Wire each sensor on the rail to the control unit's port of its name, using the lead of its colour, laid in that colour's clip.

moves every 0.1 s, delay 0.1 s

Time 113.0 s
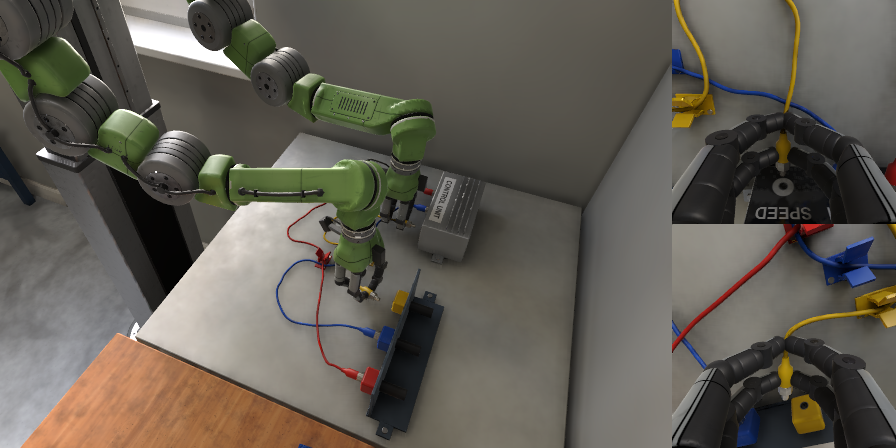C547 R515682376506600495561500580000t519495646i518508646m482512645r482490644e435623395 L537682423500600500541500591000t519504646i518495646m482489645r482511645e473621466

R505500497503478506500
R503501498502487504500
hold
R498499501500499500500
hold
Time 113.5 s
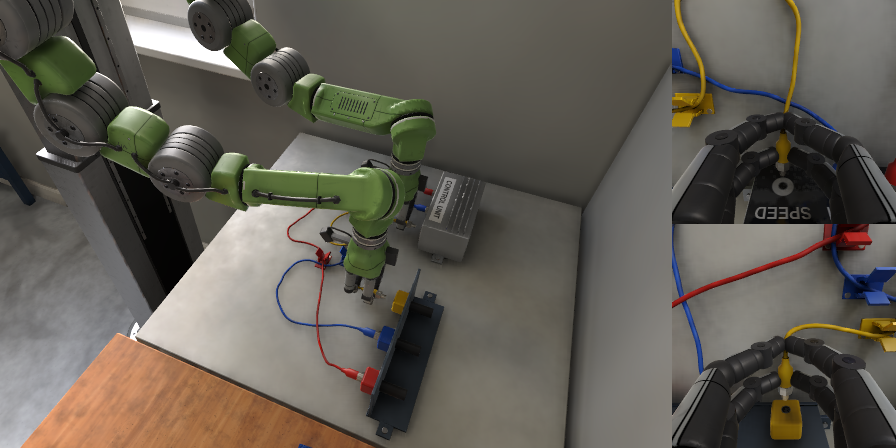C547 R517682375500600500537500593000t519495646i518508646m482512645r482490644e441618392 L538682423500600500541500591000t519504646i518495646m482489645r482511645e473621466

hold
R499499500
hold
R500500500 L500500500
R500500500
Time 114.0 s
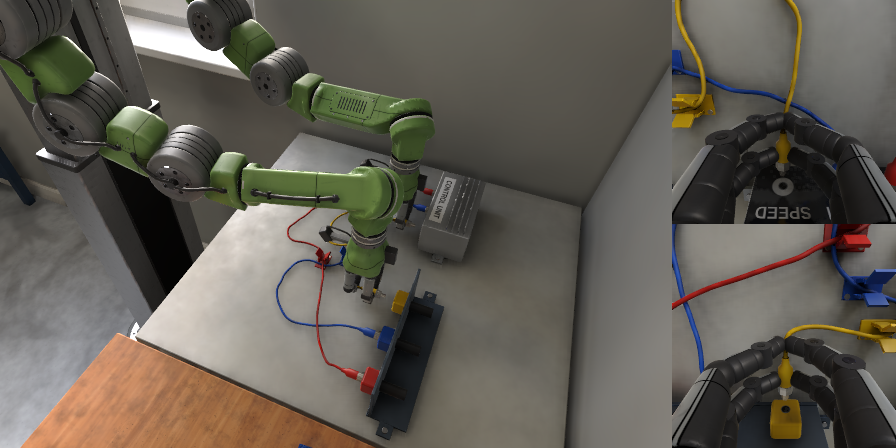C547 R517682375500600500537500593000t519495646i518508646m482512645r482490644e441618392 L538682423500600500541500591000t519504646i518495646m482489645r482511645e473621466

L499499501
L499499501
hold
hold
R505500498e508492498 L505500498e502500499
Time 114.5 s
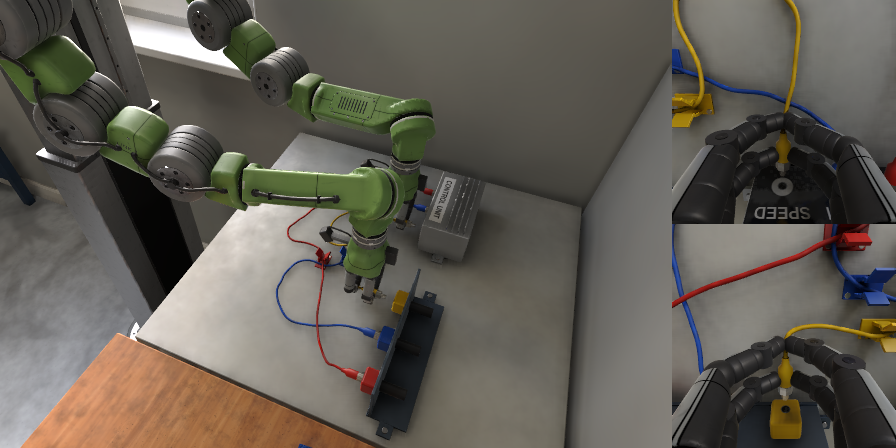C547 R517682375500600500537500593000t519495646i518508646m482512645r482490644e441618392 L538682423500600500541500591000t519504646i518495646m482489645r482511645e473621466

R510500496e508493498 L510500495e512491493
R512499495e515492496 L512499494
R510499496e513492496 L510499495
R505499498e508495498 L505499498
Re503498499
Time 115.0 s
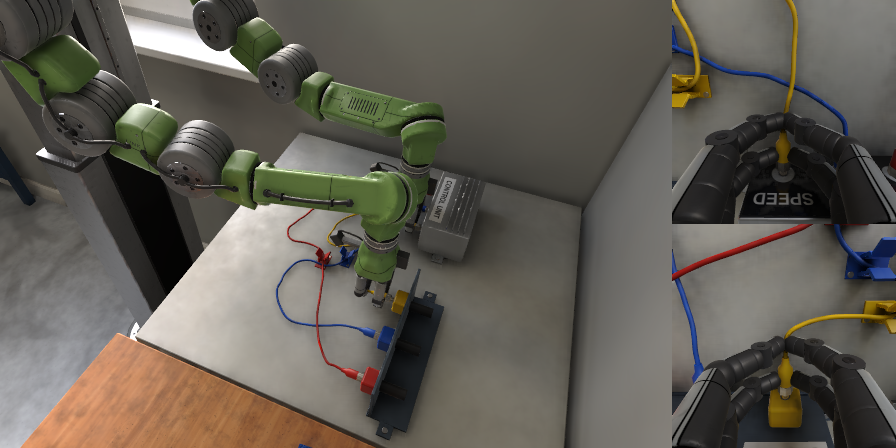C547 R522682373499600500537500593000t519495646i518507646m482512645r482490644e446615391 L542683421500600500540500591000t519504646i518495646m482489645r482511645e478618464

hold
hold
R504499498 L504499498
R508499496 L508499497
R511499495 L511499496
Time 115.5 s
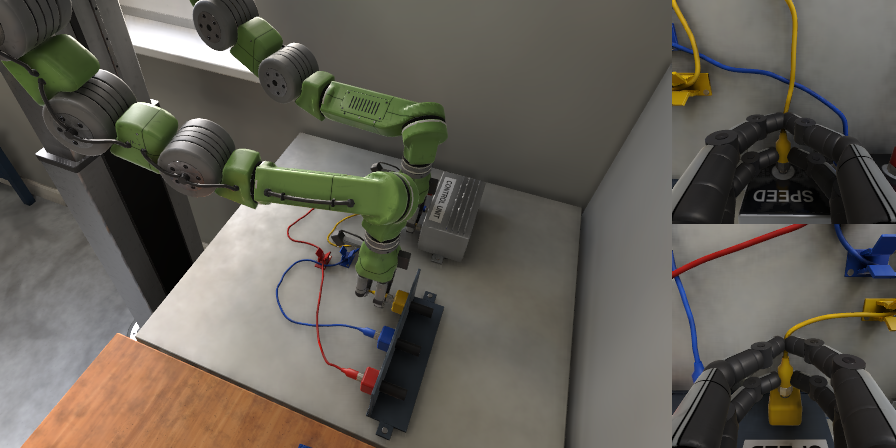C547 R522682373500600500537500593000t519495646i518508646m482512645r482490644e447614390 L543682420500600500540500591000t519504646i518495646m482489645r482511645e479617463

R513499494 L513499495
L511500495
hold
R509499496
hold
hold
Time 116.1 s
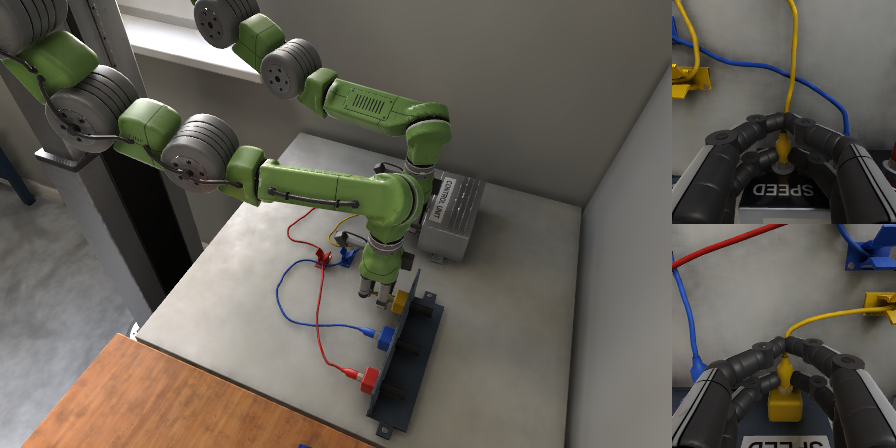C547 R524682373499600501537500593000t518496646i518506646m482512645r482489644e451612389 L544682420499600500540500592000t519504646i518495646m482489645r482511645e482615461

R507499497t500532475i500455461m500456466r500543467 L507500498t500467475i500544461m500544466r500456466
R505499498t500515489i500474482m500473485r500525486 L504500499t500485489i500525482m500526485r500474485
R504499498t500491499i500504498m500499499r500499500 L502500499t500509499i500495498m500500499r500500499
R502499499t500483501i500516501m500510502r500489502 L501500500t500518501i500483501m500490502r500511502
Rt500481502i500519502m500511502r500488502 Lt500519502i500480502m500488502r500512502
Rt500487502i500516502m500511502r500488502 Lt500512502m500488502r500512502
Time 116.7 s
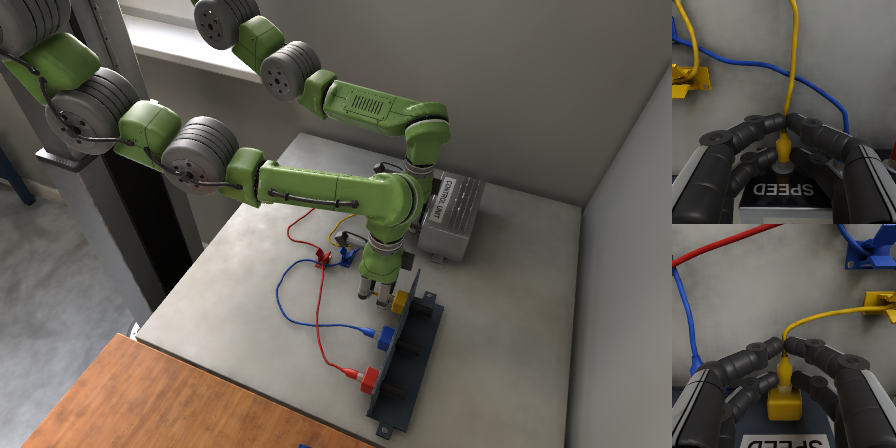C547 R524682372500600500537500593005t518489645i518510645m482514645r482486645e449613390 L544682420500600500540500591004t519512645i518492644m482486645r482514645e480616462

R497497500t500496500i500506500m500504500r500495500 L497497501t500503501i500494501m500495501r500505501
R495493502t500501500i500501500r500499500 L494493502t500499500m500499500r500500499
R493485503499500498500i500498500m500499500r500502500 L492485503499500498500i500501500m500502499r500498499
R490477504498500496500m500499500 L490477504498500496500i500501500
R484470507497500492500 L485470506497500492500m500501500
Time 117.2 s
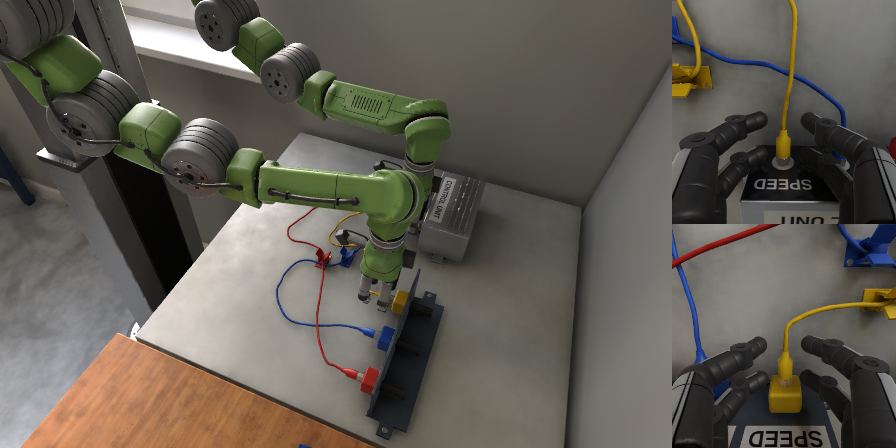C547 R524680372501600500537500593030t518478647i518523647m482523647r482477647e447614390 L544680420501600499540500591029t519522647i518477647m482477647r482523646e478617464

R479467510496499489500 L479467509495501489500
R471466512495495488500 L471466513495505488500
R465466514495490489500 L466466515496510489500
R462469516495486491500 L462469516497515491500
R462472516496483493500 L462472516498517493500
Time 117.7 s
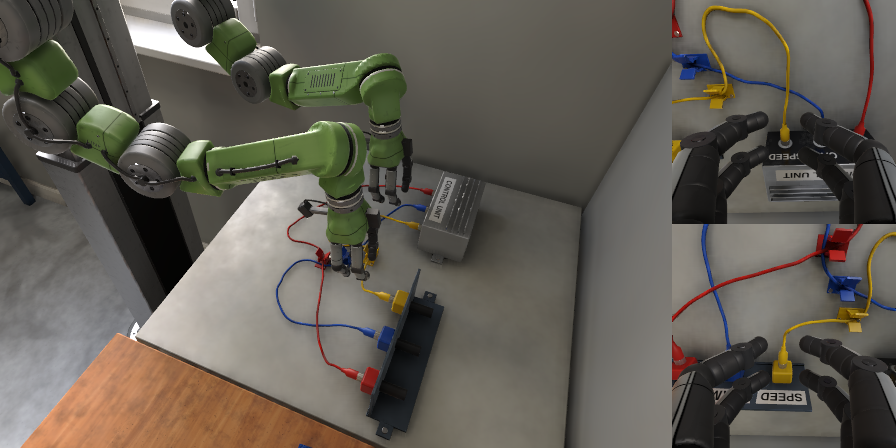C547 R512662377521598493530500595028t518478647i518522647m482522647r482478647e425621396 L532662425520598490547499588029t519522647i518478647m482478647r482522646e459624474

R467477514497484495500e463498507 L468477514498516495500e483502512
R475483510498487497500e472496505 L476483511499513496500
R487492505499493499500 L487492506500508498500
R496498502 L496498502500503500500
Le496492503
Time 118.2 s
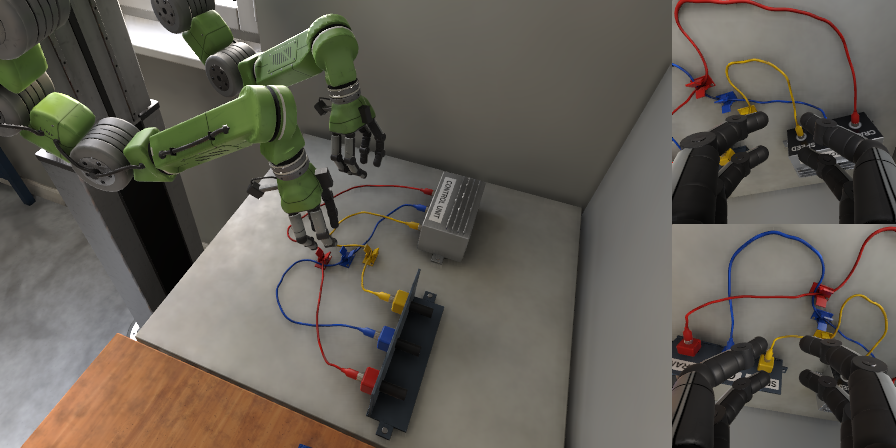C547 R497651384532595494507504600028t518478647i518522647m482522647r482478647e407621400 L517651431526595481567496574029t519522647i518478647m482478647r482522646e446627484

L500500500
Le497495502
hold
hold
hold
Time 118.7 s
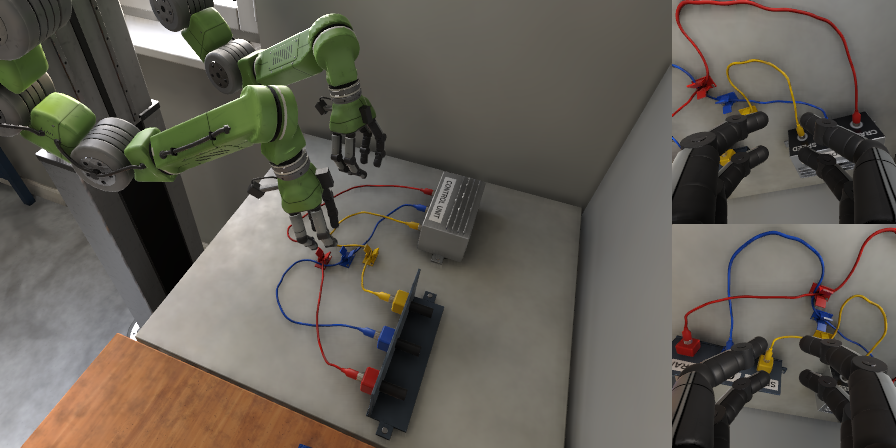C547 R497651384531595494507504600028t518478647i518522647m482522647r482478647e407621400 L517651431525595481567497574029t519522647i518478647m482478647r482522646e446625484

hold
hold
R499499500
hold
hold
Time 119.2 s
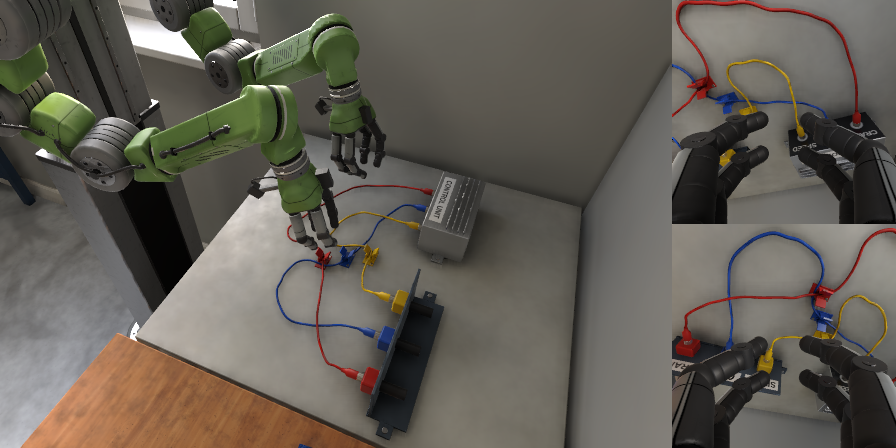C547 R497651384531595494507504600028t518478647i518522647m482522647r482478647e407621400 L517651431525595481567497574029t519522647i518478647m482478647r482522646e446625484

hold
hold
hold
hold
hold
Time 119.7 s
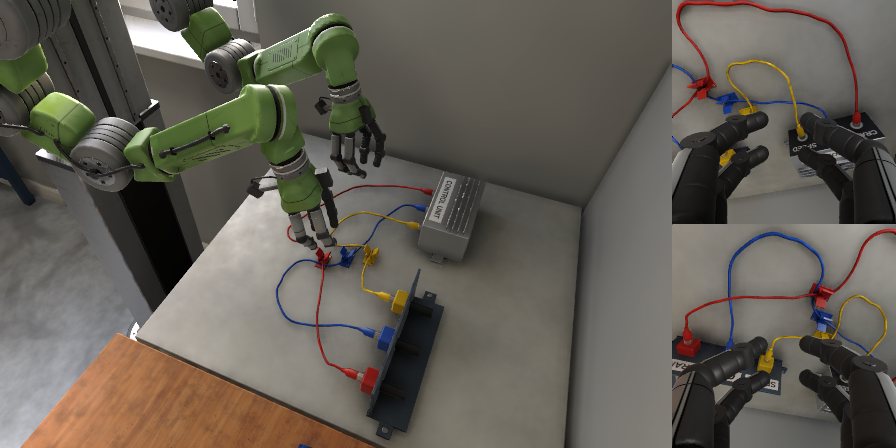C547 R497651384531595494507504600028t518478647i518522647m482522647r482478647e407621400 L517651431525595481567497574029t519522647i518478647m482478647r482522646e446625484

hold
hold
hold
hold
hold
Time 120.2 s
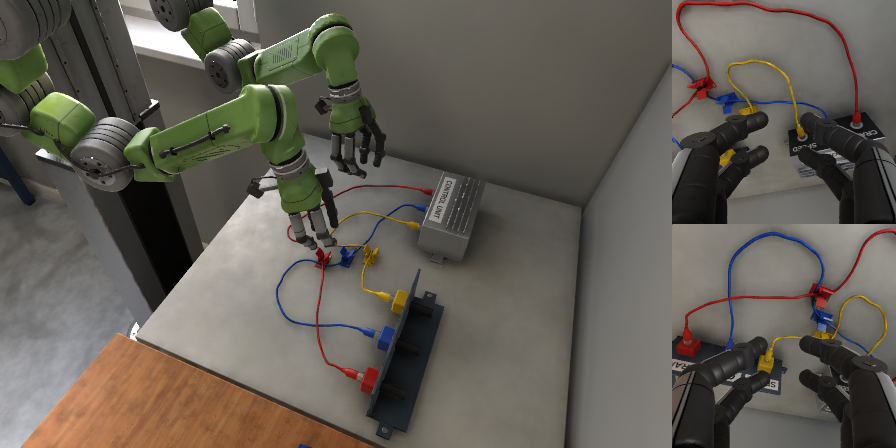C547 R497651384531595494507504600028t518478647i518522647m482522647r482478647e407621400 L517651431525595481567497574029t519522647i518478647m482478647r482522646e446625484

done
